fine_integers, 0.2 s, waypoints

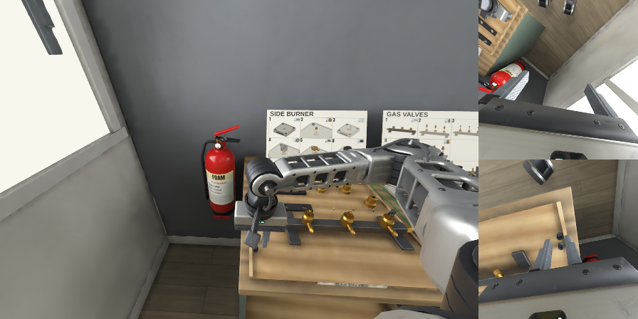R 325 -209 56, 0 -1 -100, 52 85 -1, 25. L 455 101 476, 0 0 -100, 0 100 0, 110. Base. Head -29 32. Camera 119 -43 464, 75 -41 -52, -48 -88 0
32539,-20928,5638,-8529,-30235,86,2525,45518,10087,47635,-15,31407,-11,11000,0,0,0,-5008,5513

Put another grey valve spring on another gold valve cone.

32690,-20662,5157,-8395,-30296,69,2525,45490,10081,47653,-16,31409,-16,11000,-2,-4,-3,-5008,5513
